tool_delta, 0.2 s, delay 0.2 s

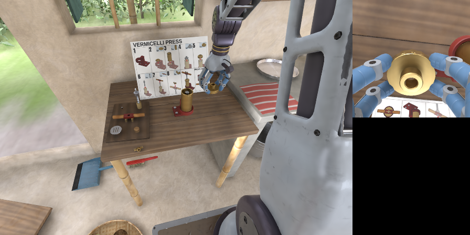R 155 386 555, 0 100 1, -94 0 -35, 41, tips 19 -29 146, 18 29 146, -18 29 146, -18 -29 146. Camera 568, 0 72 70, 100 0 0

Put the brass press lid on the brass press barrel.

R494589456499500407485t499516495i500478493m500478493r500523493
